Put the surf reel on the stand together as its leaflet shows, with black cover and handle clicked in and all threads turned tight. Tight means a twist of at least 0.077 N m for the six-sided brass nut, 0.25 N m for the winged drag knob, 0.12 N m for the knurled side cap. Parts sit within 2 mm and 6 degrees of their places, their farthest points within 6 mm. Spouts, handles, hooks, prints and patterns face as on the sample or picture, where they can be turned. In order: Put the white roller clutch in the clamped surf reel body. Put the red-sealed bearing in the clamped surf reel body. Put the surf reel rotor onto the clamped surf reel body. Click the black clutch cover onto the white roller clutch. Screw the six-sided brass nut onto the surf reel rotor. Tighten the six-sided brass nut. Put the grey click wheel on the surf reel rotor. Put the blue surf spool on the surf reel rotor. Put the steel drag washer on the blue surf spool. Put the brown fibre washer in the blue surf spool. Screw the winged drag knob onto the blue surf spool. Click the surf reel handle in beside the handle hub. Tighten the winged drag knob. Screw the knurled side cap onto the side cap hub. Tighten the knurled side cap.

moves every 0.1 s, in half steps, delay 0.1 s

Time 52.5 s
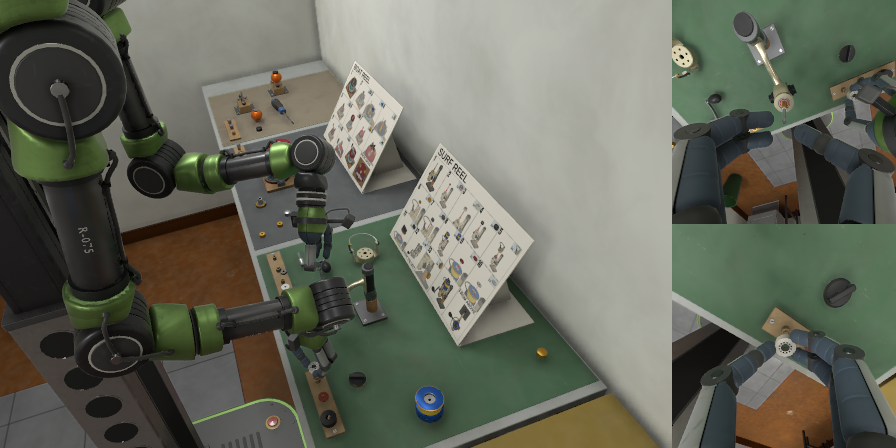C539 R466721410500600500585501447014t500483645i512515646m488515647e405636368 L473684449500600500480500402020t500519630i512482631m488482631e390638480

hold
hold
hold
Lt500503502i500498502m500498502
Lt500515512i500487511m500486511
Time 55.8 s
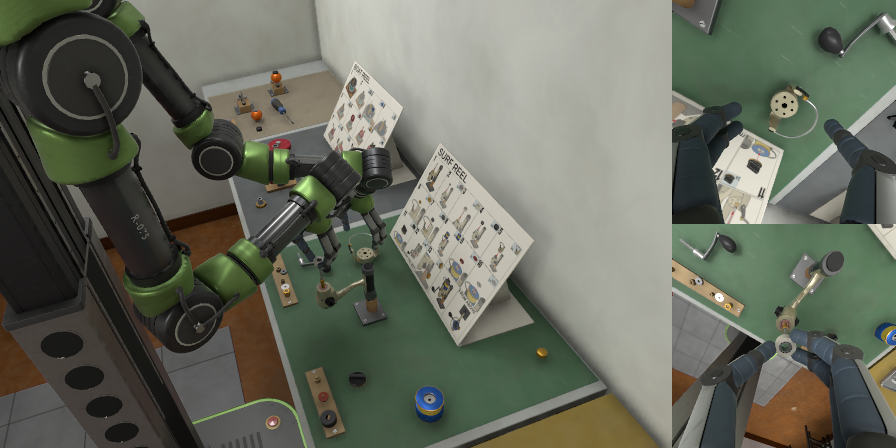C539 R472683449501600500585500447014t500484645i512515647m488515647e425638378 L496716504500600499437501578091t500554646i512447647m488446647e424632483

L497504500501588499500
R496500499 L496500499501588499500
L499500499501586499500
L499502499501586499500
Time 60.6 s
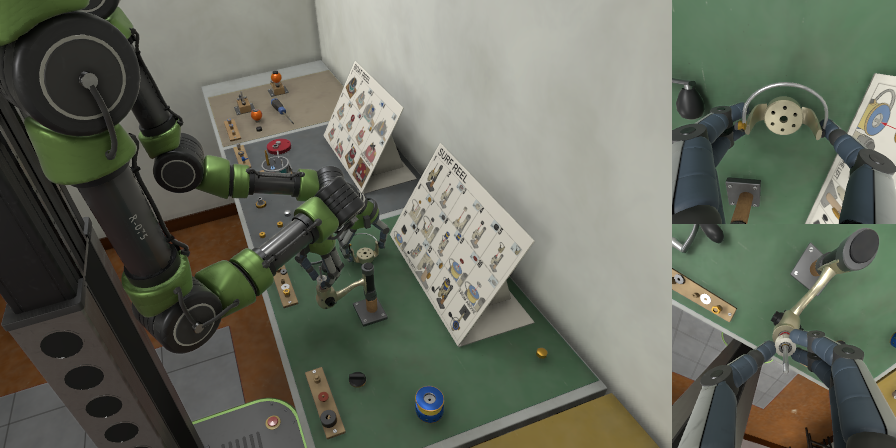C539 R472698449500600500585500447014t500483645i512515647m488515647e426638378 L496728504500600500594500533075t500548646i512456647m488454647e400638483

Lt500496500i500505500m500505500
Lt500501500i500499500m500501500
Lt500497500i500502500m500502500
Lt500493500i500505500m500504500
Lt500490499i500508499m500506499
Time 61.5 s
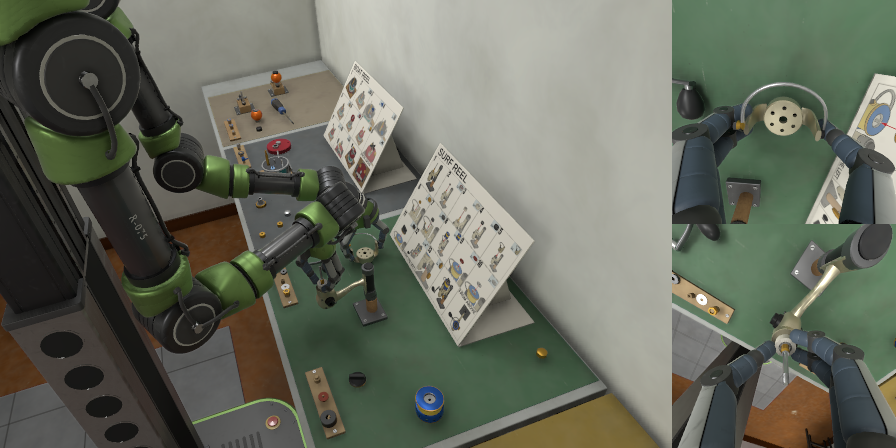C539 R472700449500600500585500447015t500483645i512515647m488515647e425638378 L496728504500600500594501533069t500544645i512458647m488458646e400638483

Rt500497500i500503500m500503500 L499458499
R499490499t500496500i500504500m500504500 L499450499
R499472499t500495500i500506500m500506500 L497450497
R499452499t500497500m500504500 L497460497
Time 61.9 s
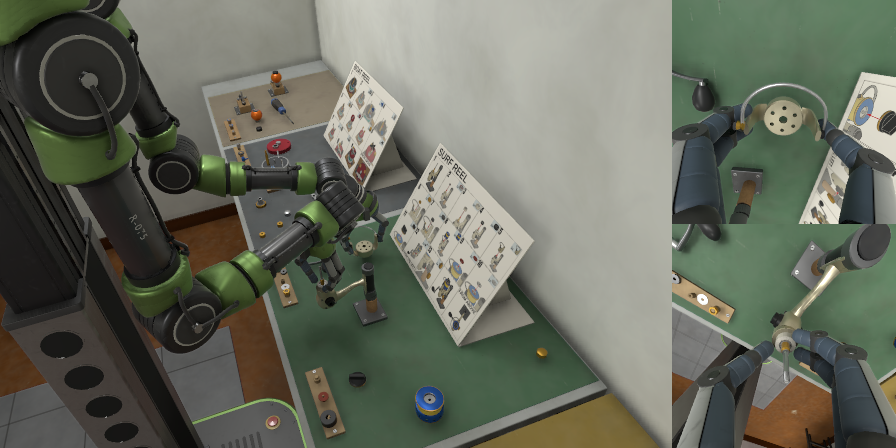C539 R472698449500600500585500447024t500478646i512519647m488519647e425638378 L496720504500600500594500533069t500544645i512458647m488458647e397638482

R497434500 L499470499
R497428500 L499482499
R499428499
R499444499
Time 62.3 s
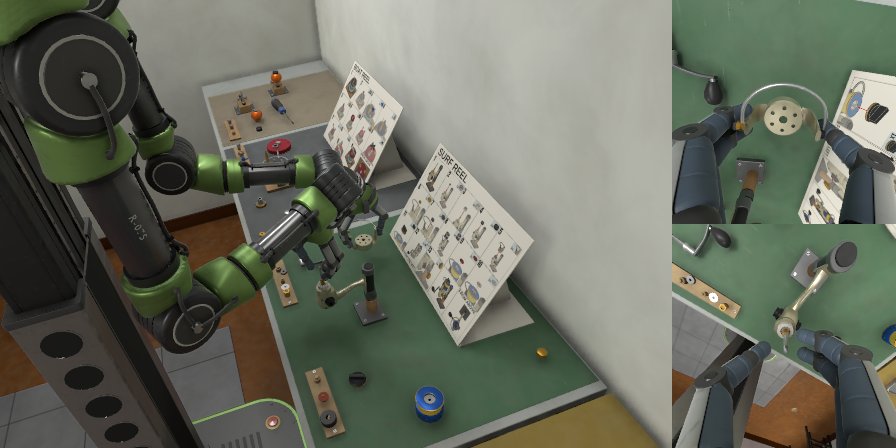C539 R472686449500600500585500447028t500477646i512522647m488522647e425638378 L496716504500600500594500533069t500544645i512458647m488458647e396638482

hold
hold
hold
hold
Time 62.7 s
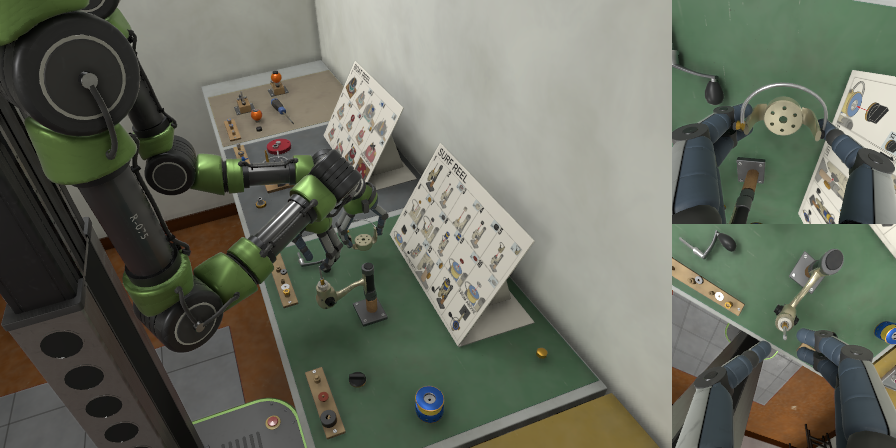C539 R472682449500600500585500447028t500477646i512522647m488522647e426638378 L496716504500600500594500533069t500544645i512458647m488458647e396638482

R498502468500498500500t500494500i500506500m500507500
R497508434500498497500
R498524395500498494500
R498544378501498493500
R498566373501496493500
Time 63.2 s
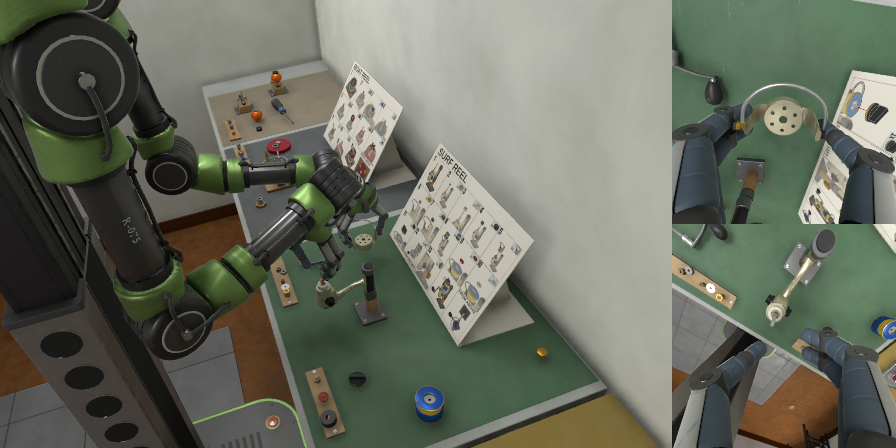C539 R472684441501600500585499448039t500472646i512527647m488528647e421638374 L496716504500600499594501533069t500544645i512458647m488458647e396638482

R496582377500494494500
R498592381497494494500
R499596383497494494500
R499596383498494493500
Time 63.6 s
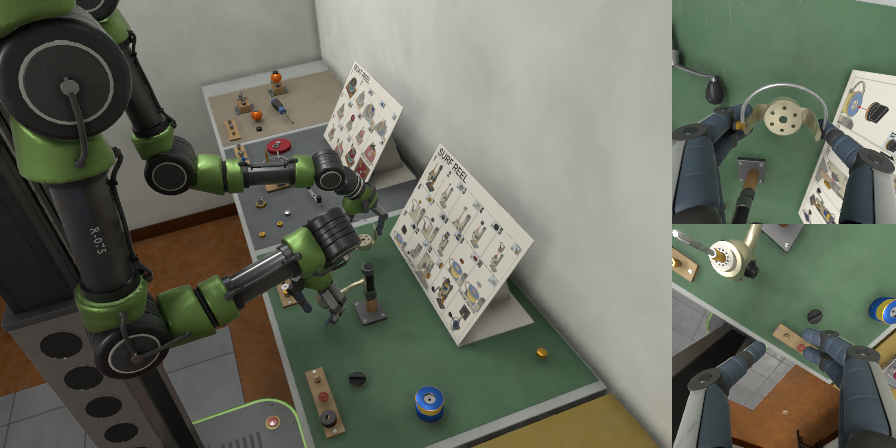C539 R472698417505600501587496451040t500471646i512528647m488528647e406637367 L496716504500600500594500533069t500544645i512458647m488458647e396638482

R496594383498494493500
R496592385498494493500
R497584394498496493500
R498572412498496493500
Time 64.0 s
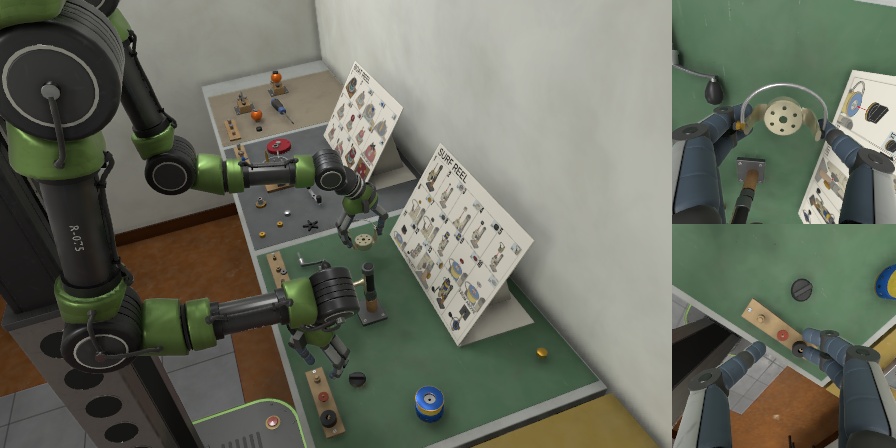C539 R472714398508600501588494454040t500471646i512528647m488528647e400635371 L496716504500600500594500533069t500544645i512458647m488458647e396638482

R500554434
R499534460
R500516480497498497500
hold
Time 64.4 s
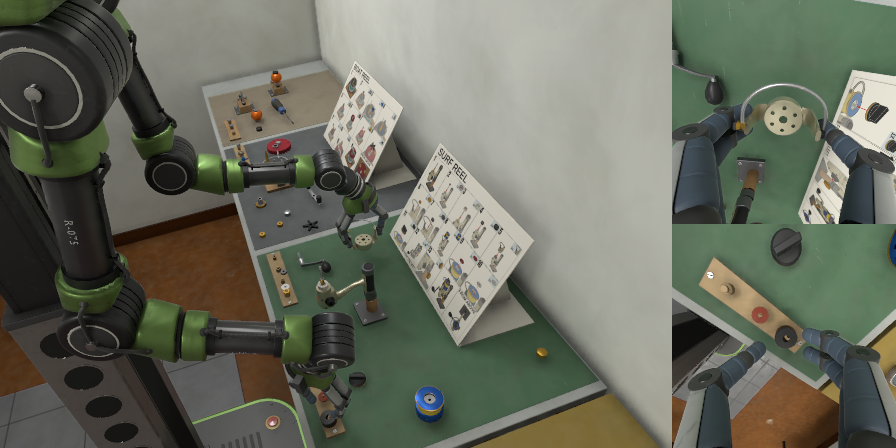C539 R472722387510599501589491455040t500471646i512528647m488528647e400635375 L496716504500600500594500533069t500544645i512458647m488458647e396638482

hold
hold
R499510499
R499520499499502501500
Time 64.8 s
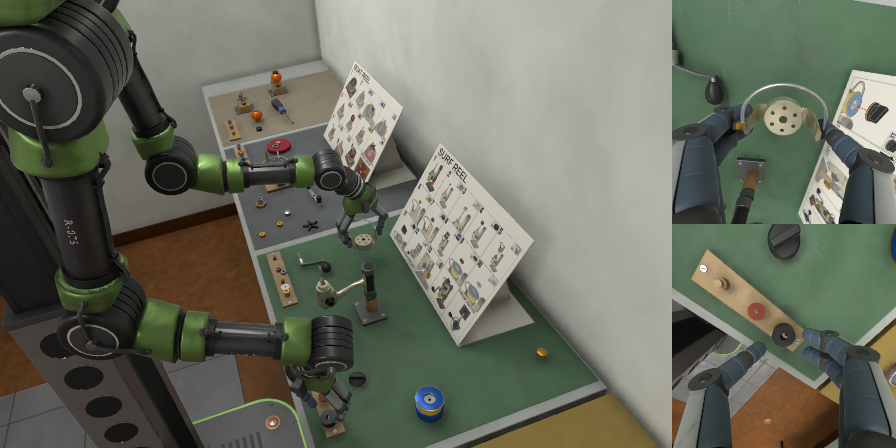C539 R472722387511599500589490456040t500471646i512528647m488528647e400635375 L496716504500600500594500533069t500544645i512458647m488458647e396638482

R499532499
R499538499499502501500
R499534499
R500524500
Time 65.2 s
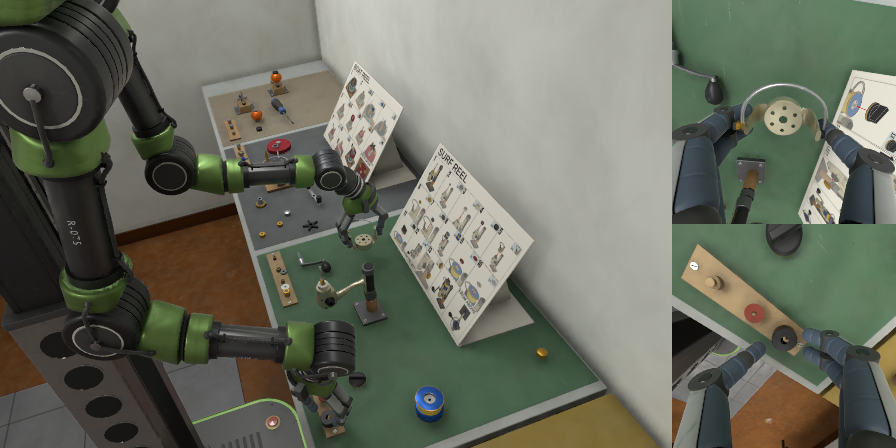C539 R472728387510600499589491455040t500471646i512528647m488528647e402636375 L496716504500600500594500533069t500544645i512458647m488458647e396638482

hold
hold
hold
R499502499t500504500i500495500m500495500
Rt500505500i500494500m500494500
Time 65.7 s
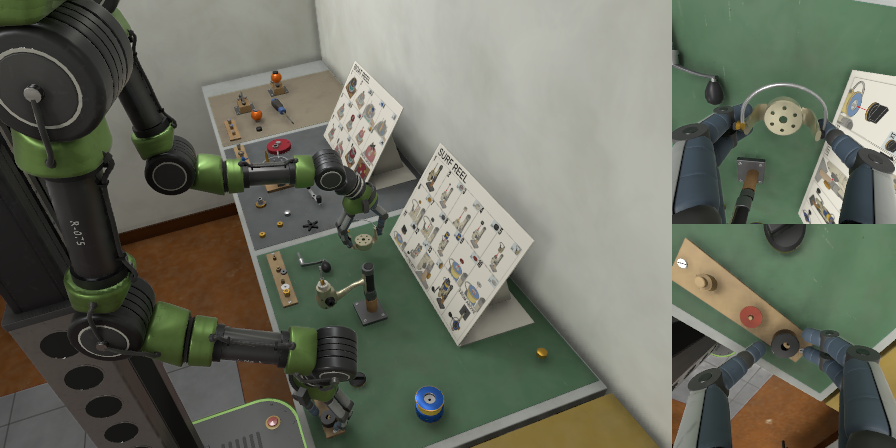C539 R473730387510600499589491455039t500472646i512528647m488528647e403636375 L496716504500600500594500533069t500544645i512458647m488458647e396638482

R499504499t500505500i500494500m500494500
Rt500505500i500494500m500494500
Rt500505500i500494500m500494500
R497500500t500505500i500494500m500494500
Rt500502499i500497499m500498499
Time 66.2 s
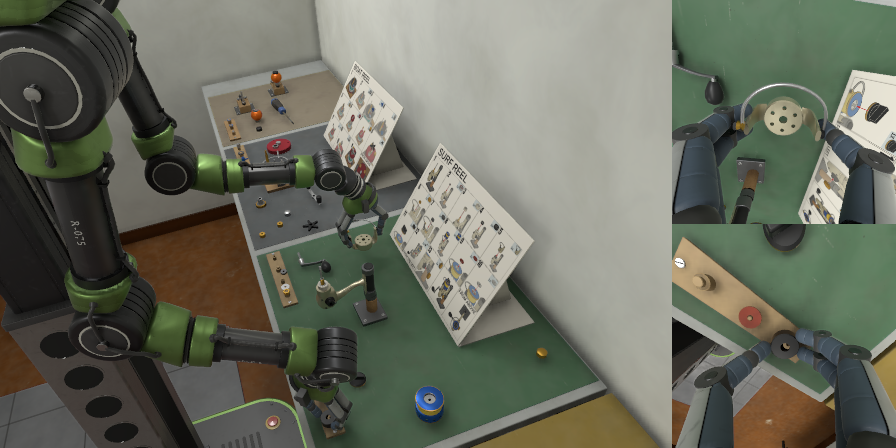C539 R473730387510599499589491455026t500478646i512520648m488521647e403636375 L496716504500600500594500533069t500544645i512458647m488458647e396638482

Rt500505498i500495498m500496498
Rt500509497i500493497m500494497
Rt500510497m500493498
Ri500493498
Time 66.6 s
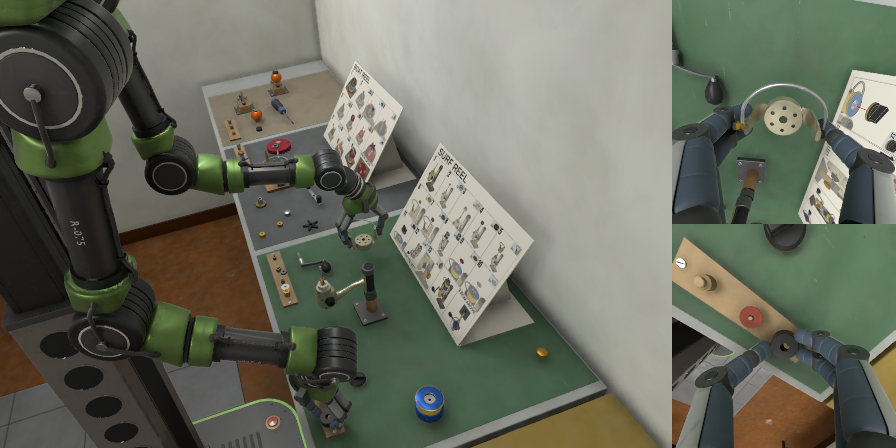C539 R473730387510600499589491455024t500478645i512519647m488520647e403636375 L496716504500600500594500533069t500544645i512458647m488458647e396638482

hold
hold
R499490499m500493498
R499480499
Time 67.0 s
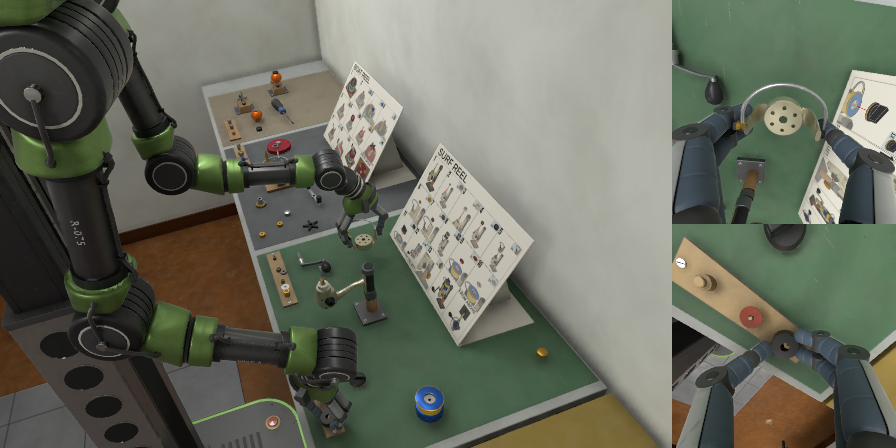C539 R473730387510600499589491455024t500479645i512520647m488520647e403636375 L496716504500600500594500533069t500544645i512458647m488458647e396638482

R499468499
R499462499
R499468499
R497478500
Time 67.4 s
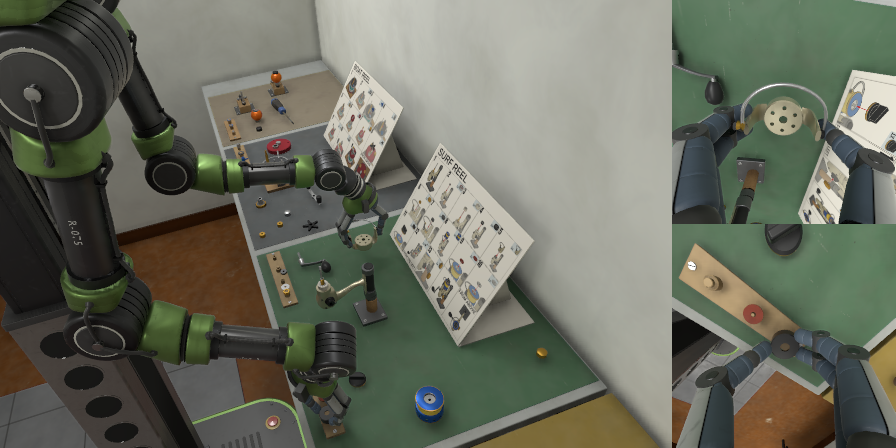C539 R473725387510599499589491455024t500479645i512520647m488520647e401636375 L496716504500600500594500533069t500544645i512458647m488458647e396638482

R497490500
hold
hold
hold
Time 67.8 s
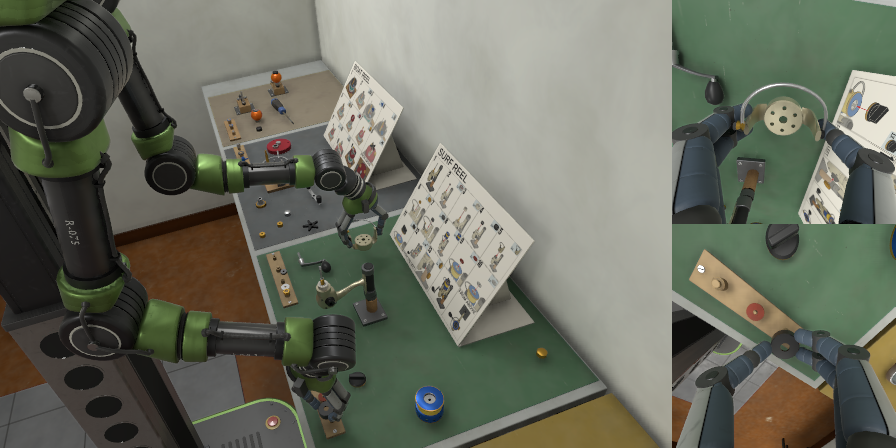C539 R473723387510600499589491455024t500479645i512520647m488520647e400636374 L496716504500600500594500533069t500544645i512458647m488458647e396638482

R521462507
R544422515500504497500
R563378524503510486500
R563356533507516473500
R556344546512522467500
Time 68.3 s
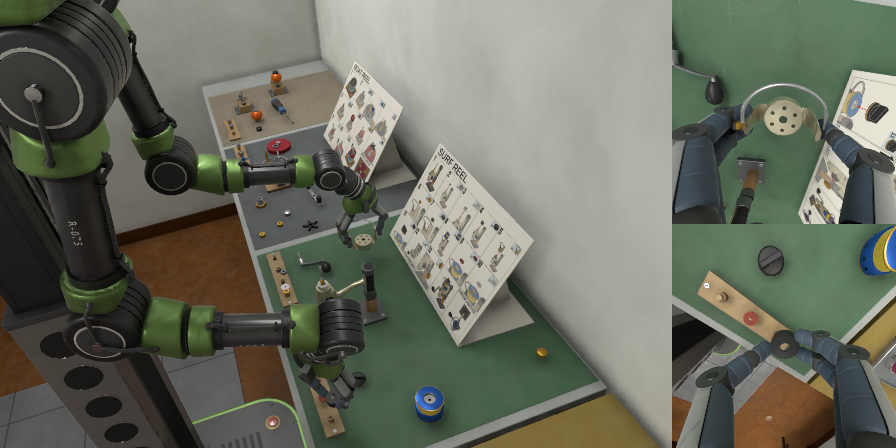C539 R478712389512599499588489453024t500479645i512520647m488520647e402636374 L496716504500600500594500533069t500544645i512458647m488458647e396638482

R544342559516524469500
R530352579522524480500
R517370597524520490500
R504414623519510507500
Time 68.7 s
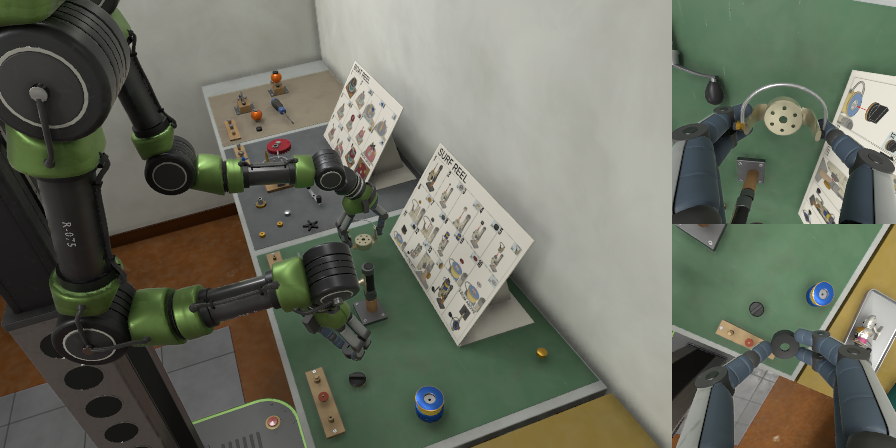C539 R488683400530595505577479439024t500479645i512520647m488520647e399635371 L496716504500600500594500533069t500544645i512458647m488458647e396638482

R493460643512500520500
R477500653502490530500
R465520655494484533500
R446528648488480533500
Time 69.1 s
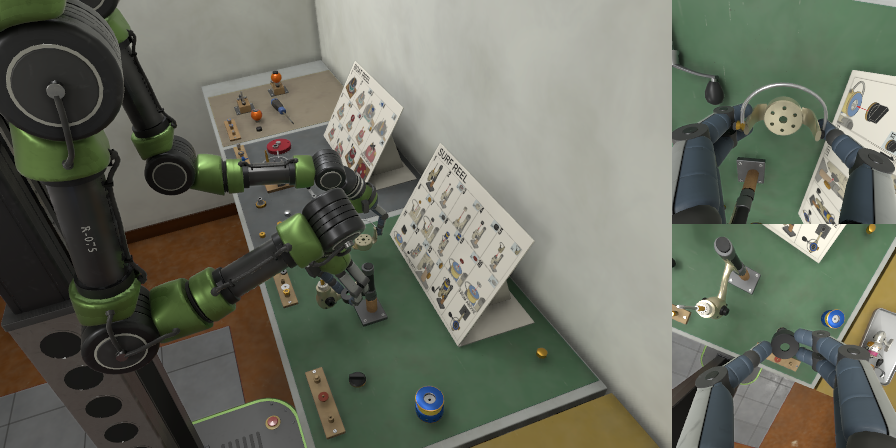C539 R487676423520598510578491438024t500479645i512520647m488520647e414638371 L496716504500600500594500533069t500544645i512458647m488458647e396638482

R433530636484478529500
R427526610485480524500
R434522583486484517500
R454514548
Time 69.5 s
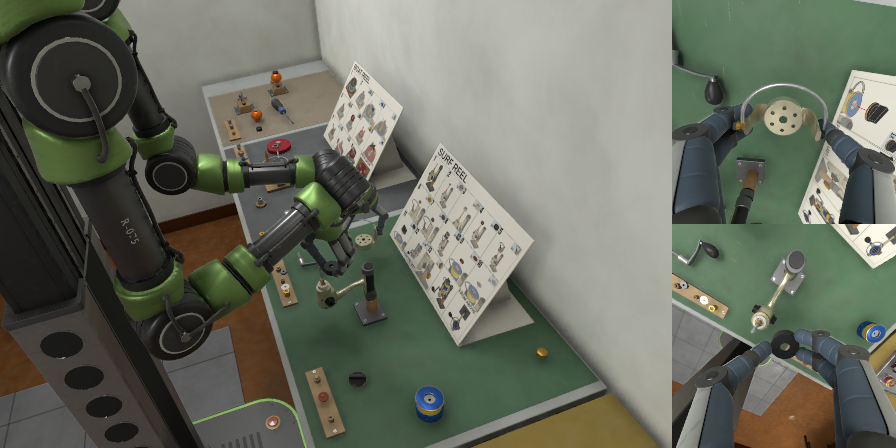C539 R476681445503600502586498448024t500479645i512520647m488520647e425638378 L496716504500600500594500533069t500544645i512458647m488458647e396638482

R475508523
hold
R497502500501500501500
hold
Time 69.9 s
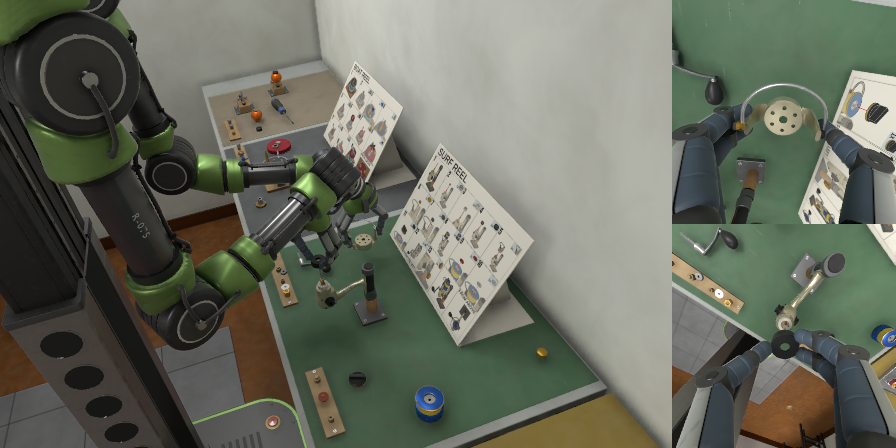C539 R472682449500600499587499451024t500479645i512520647m488520647e426638379 L496716504500600500594500533069t500544645i512458647m488458647e396638482

R499500499
R499506499
R501518499503500500500
R501526499
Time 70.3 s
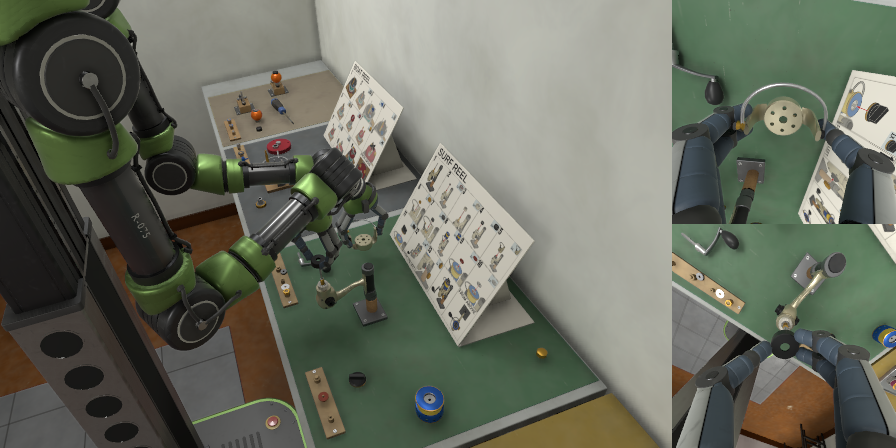C539 R472682449500600500587500451024t500479645i512520647m488520647e426638379 L496716504500600500594500533069t500544645i512458647m488458647e396638482

R501526499
R499520499500500500500
R497518500
R496514499
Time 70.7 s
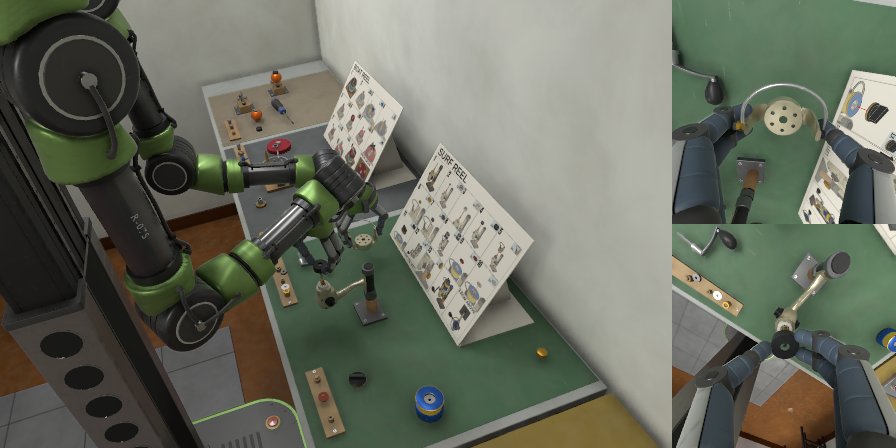C539 R473686449500600501587501451024t500479645i512520647m488520647e426638379 L496716504500600500594500533069t500544645i512458647m488458647e396638482

hold
hold
hold
R499520499
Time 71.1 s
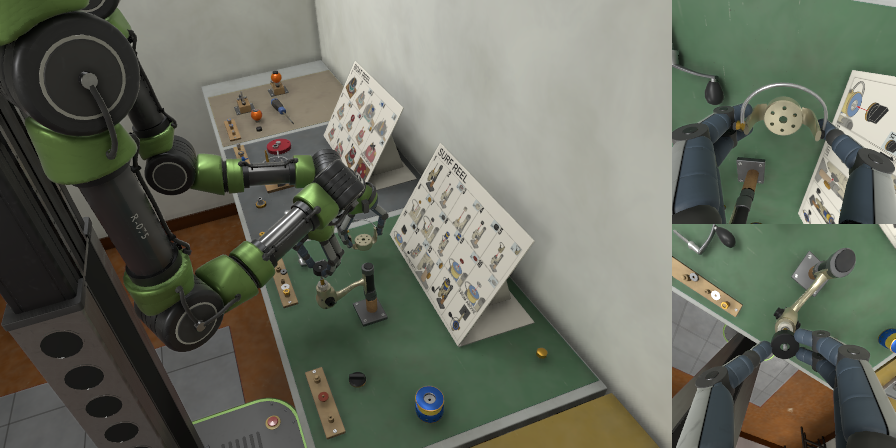C539 R472688449500600500587501451024t500479645i512520647m488520647e426638378 L496716504500600500594500533069t500544645i512458647m488458647e396638482

R499540499
R499548499
R499542499
R497536500
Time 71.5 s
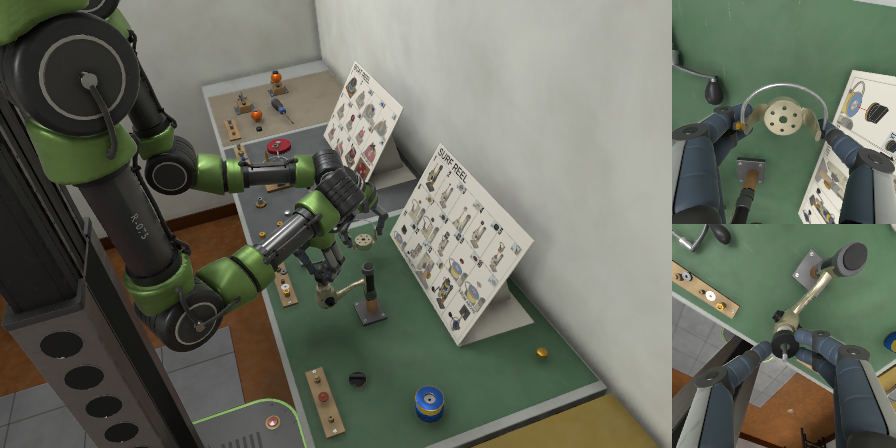C539 R473694449500600500587501451024t500479645i512520647m488520647e426638378 L496716504500600500594500533069t500544645i512458647m488458647e396638482

R497532500
R497522500
R499512499
hold
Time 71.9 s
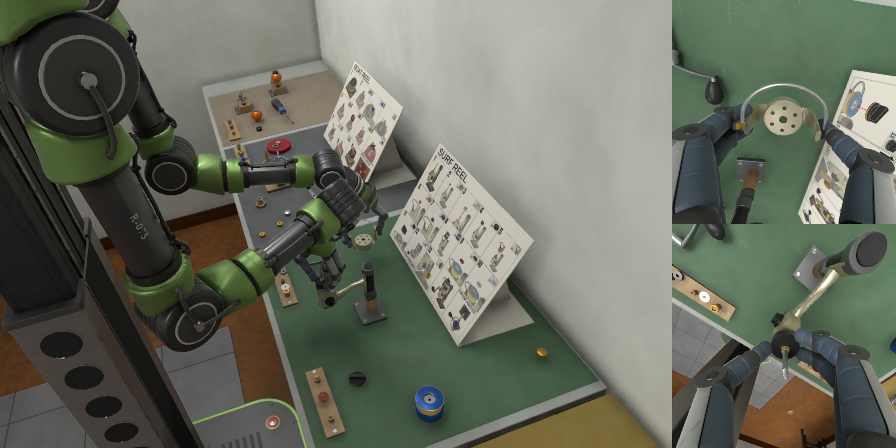C539 R472699449500600500587501451024t500479645i512520647m488520647e426638378 L496716504500600500594500533069t500544645i512458647m488458647e396638482

hold
R497502500t500512496i500490496m500491497
R497506500t500521491i500482493m500484494
R497510500t500530485i500475489m500476490
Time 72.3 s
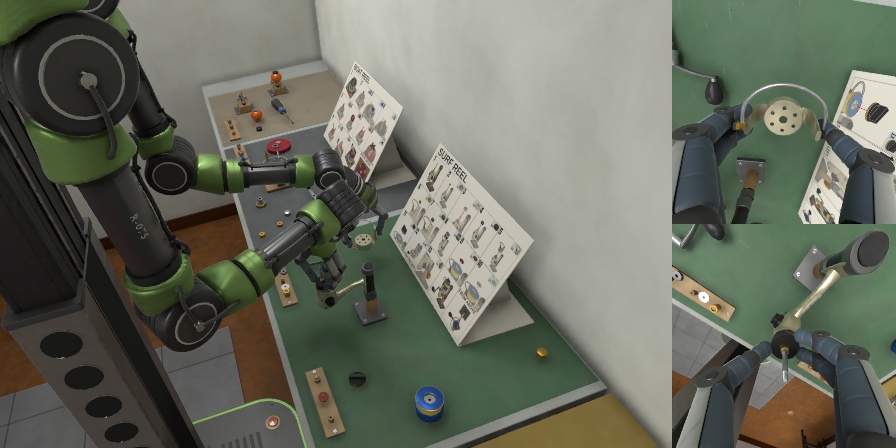C539 R472699449500600500587500450024t500479645i512519647m488520647e426638378 L496716504500600500594500533069t500544645i512458647m488458647e396638482

R499514499t500530485m500476490
R500514500i500475489
R500518500t500528486
R500520500
